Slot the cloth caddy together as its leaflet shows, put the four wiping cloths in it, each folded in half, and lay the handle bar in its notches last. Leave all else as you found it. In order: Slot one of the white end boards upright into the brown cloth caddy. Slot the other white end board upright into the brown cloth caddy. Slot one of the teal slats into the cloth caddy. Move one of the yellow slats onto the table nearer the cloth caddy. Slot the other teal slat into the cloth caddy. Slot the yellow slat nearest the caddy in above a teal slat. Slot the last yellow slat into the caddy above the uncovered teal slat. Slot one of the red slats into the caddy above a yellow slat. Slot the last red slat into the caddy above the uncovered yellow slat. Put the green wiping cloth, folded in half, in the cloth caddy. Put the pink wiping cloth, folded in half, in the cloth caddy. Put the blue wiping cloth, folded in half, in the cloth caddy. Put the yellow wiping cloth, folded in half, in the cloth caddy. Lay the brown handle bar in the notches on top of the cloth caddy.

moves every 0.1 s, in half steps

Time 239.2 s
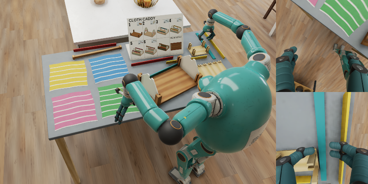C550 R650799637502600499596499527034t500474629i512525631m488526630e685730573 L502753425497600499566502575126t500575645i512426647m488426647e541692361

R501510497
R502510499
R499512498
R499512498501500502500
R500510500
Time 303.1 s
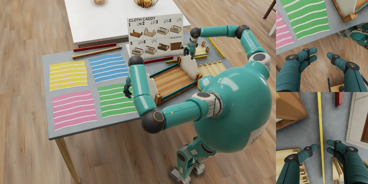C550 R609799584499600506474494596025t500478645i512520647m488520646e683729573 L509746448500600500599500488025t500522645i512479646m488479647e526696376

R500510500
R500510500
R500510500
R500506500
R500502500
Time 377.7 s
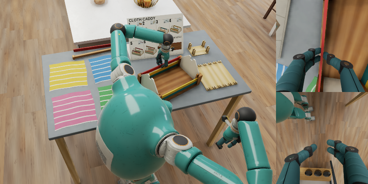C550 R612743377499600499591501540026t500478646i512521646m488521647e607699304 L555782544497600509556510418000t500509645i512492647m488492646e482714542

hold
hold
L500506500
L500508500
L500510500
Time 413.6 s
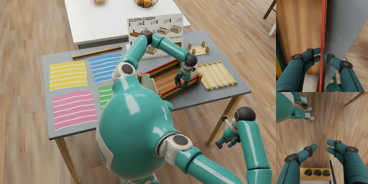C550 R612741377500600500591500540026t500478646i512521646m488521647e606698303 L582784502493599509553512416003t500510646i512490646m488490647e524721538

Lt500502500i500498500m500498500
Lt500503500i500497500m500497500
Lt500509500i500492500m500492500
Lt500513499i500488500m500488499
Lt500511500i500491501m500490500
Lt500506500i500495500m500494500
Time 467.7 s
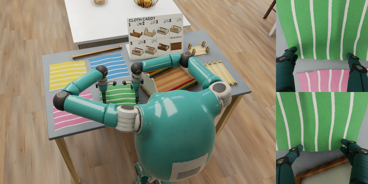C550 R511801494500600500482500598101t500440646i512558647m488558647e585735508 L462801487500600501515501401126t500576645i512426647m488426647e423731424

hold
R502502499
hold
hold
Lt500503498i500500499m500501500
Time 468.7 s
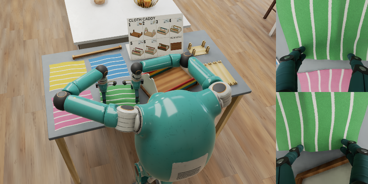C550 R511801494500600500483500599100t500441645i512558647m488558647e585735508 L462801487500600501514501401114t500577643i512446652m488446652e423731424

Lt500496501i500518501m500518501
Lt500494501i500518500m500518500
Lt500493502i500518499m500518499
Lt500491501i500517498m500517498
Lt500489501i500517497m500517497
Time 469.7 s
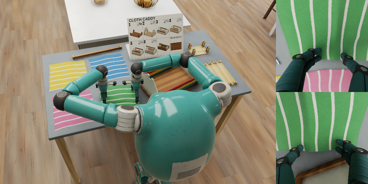C550 R511801494500600500483500599086t500441645i512545648m488545648e585735508 L462801487500600501514501401050t500559645i512491647m488491647e423731424

Ri500489501m500489501
Ri500489501m500489501
Ri500488500m500488500
Ri500489500m500488500
Ri500489500m500489500
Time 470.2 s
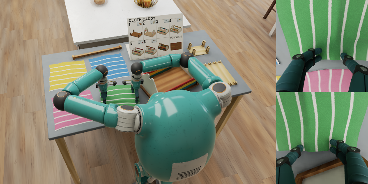C550 R511801493500600500483500599069t500441645i512527649m488527649e585735508 L462801487500600501514500401049t500559645i512492647m488492647e423731424

Ri500489499m500489499
Ri500489499m500488499
Ri500489498m500488498
Ri500489498m500489498
Ri500492499m500493499
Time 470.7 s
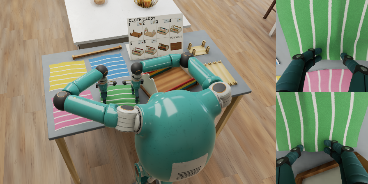C550 R511801493500600500483500599053t500441645i512511647m488510647e585735508 L462801487500600500514500401049t500559645i512492647m488492647e423731424

hold
R500502500
hold
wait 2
R500502500 L500502500
R500508500 L500508500
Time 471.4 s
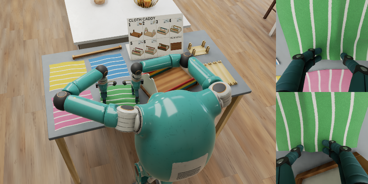C550 R511802494500600500483500599050t500441645i512508647m488508647e585736508 L462801487500600500514500401049t500559645i512492647m488492647e423731424

R500512500 L500512500
R500510500 L500512500
R500510500 L500512500
R500512500 L499514498
L499514498
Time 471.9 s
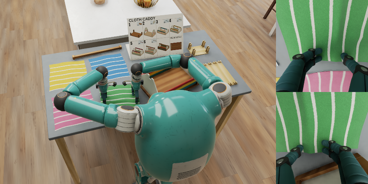C550 R511803494500600500483500599049t500441645i512507646m488507646e585736508 L462803487500600501514501401049t500560645i512493646m488494646e424732424

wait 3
L500512496
hold
hold
R501508497500500500500
R501508497503500501500 L500510496502500499500
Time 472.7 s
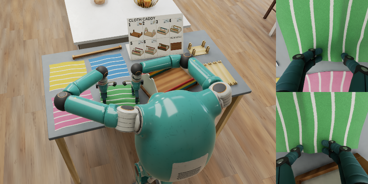C550 R511803494500600500483500599049t500440645i512507646m488507646e585737508 L462803487500600501514501401049t500560645i512493646m488494645e424732424

R501510497504500500500 L500510496503500501500
R501510497504500500500 L500510496503500501500
L500512496
R499510498 L498512496502500499500
R500510500502500499500
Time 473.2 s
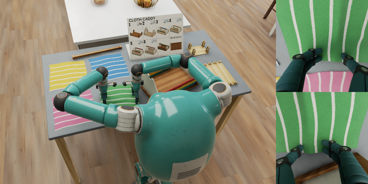C550 R511803494499600503483497599049t500441645i512507646m488507646e585736508 L462803487499600503514503401049t500560645i512493646m488494646e423732423

hold
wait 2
Lt500475501
hold
L499512498t500476501
Lt500482499
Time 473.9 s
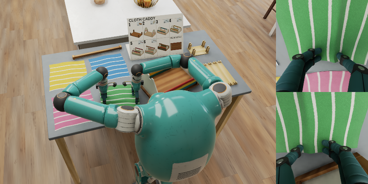C550 R511803494499600503483497599049t500441645i512507646m488507646e585736508 L462803487500600502514502401038t500546646i512492646m488491647e423732423

Lt500476497
Lt500476496
Lt500476494
Lt500487498
Lt500505502
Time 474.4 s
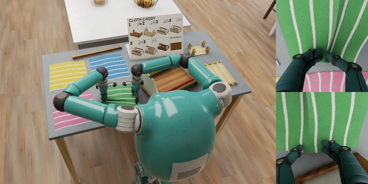C550 R511803494500600503483497599049t500441645i512507646m488507646e585736508 L462803487499600503514503401010t500521642i512493646m488494645e423732423

Lt500513504
Lt500513503
Lt500513502
Lt500499503
Lt500492503
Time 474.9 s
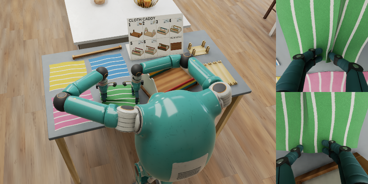C550 R511803494500600503483497599049t500441645i512507646m488507646e585736508 L462803487499600504514504401015t500526644i512493646m488494646e423732423

hold
hold
R500510500
hold
hold
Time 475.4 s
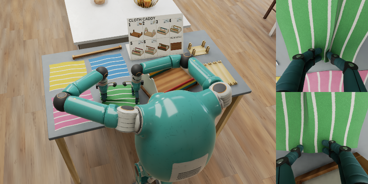C550 R511803493499600503483497599049t500441645i512507647m488507646e585736508 L463803486500600502514502401012t500521647i512492646m488492647e423732423

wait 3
Rt500525501
Rt500522501
Rt500527499
Rt500527496
Rt500526495
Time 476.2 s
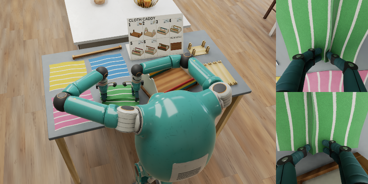C550 R511803493500600503483497599026t500465645i512508647m488509647e585736508 L463803486500600502514502401011t500521647i512492646m488492647e423732423

Rt500524493
Rt500516496
Rt500513499
Rt500511500
Rt500511500
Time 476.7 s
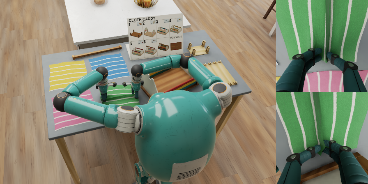C550 R511803493499600504483496599002t500490641i512508647m488509647e585736508 L463803486500600502514502401011t500521647i512492646m488492647e423732423

Rt500513498
Rt500512497
hold
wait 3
R501510508 L499512503
R501508508 L499510503
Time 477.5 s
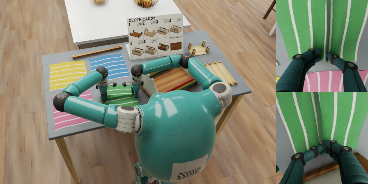C550 R511803493499600503483497598000t500496642i512511648m488510647e584736508 L463803486500600502514502401011t500521647i512492646m488492647e423732423

L500508504
R501506506 L500506504
hold
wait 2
Lt500488498
Lt500478492
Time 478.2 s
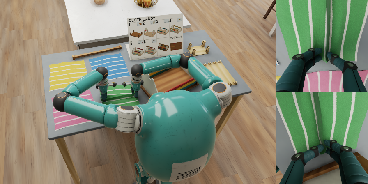C550 R511803493499600504483496599000t500496642i512511648m488511648e585736508 L463802487500600503514503401009t500519647i512492646m488492647e423732423

hold
hold
hold
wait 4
R502504504t500500501i500491496m500491496 L497504499t500506503i500506500
Rt500508496i500484493m500485493 L498502501
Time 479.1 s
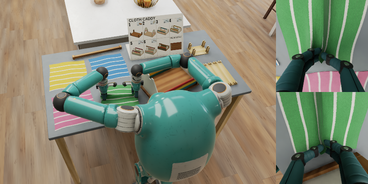C550 R511803493499600504483496599000t500496642i512511648m488511648e585736508 L463803487499600504514504401000t500507643i512491647m488490647e423732423

Rt500515492i500479490m500479490 L498502501i500506499
R501502502 Li500507499
Lt500493497i500507496m500507497
Lt500484492i500513493m500513494
Lt500477488i500517490m500518491
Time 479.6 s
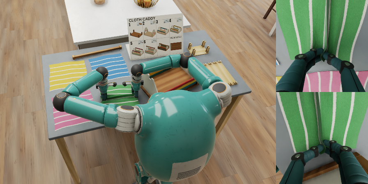C550 R511803493500600504483496599000t500495642i512509647m488510647e585736508 L463803487500600503514503401000t500509644i512496646m488494646e423732423

hold
hold
Lt500480489
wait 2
L500500500
R500500500
R500496500 L500494500
R500490500 L500488500
R500484500 L498484501
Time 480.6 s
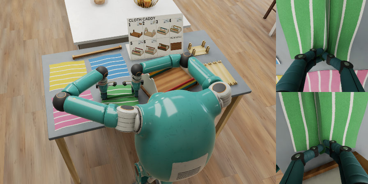C550 R511801493500600504483496599000t500495642i512509647m488510647e585735508 L462801487499600503514503401000t500508644i512496646m488496645e423731423

R500480500 L500482500
R500478500 L500480500
R500478500 L500478500
R500474500 L500474500
R500470500 L500468500
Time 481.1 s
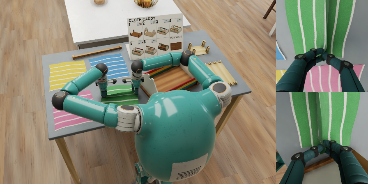C550 R511795494499600504483496599000t500495642i512509647m488510647e585732509 L462795487499600503514503401000t500508644i512496646m488496645e423728422

R500462500 L500458500
R499454498 L500452500
R499450498 L500452500
R502448499 L502452499
R501448502500502500500 L500450500
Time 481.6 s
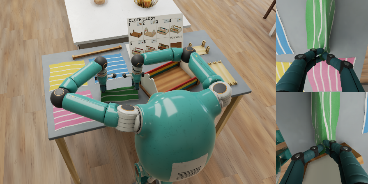C550 R511782493500600504483496599000t500495642i512509647m488510647e585725510 L462782487499600503514504401000t500508644i512496646m488496645e422722422

R500450500 L500450500
R500450500 L500450500500502500500
R500448500e500466500 L500450500
R500448500e499464498 L500450500
R500450500 L500450500
